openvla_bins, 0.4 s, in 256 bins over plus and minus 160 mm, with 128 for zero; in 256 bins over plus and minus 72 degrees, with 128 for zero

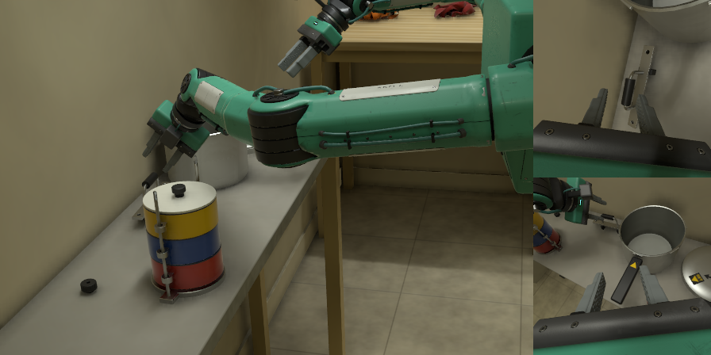R 48 -237 1685, -69 72 6, -30 -35 89, 49. L -222 -39 1608, -51 60 62, 79 61 6, 41. Base. Camera 704, -7 -92 -39

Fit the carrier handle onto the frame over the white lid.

128 128 128 128 128 128 115 124 134 130 128 128 128 96 128 128 128
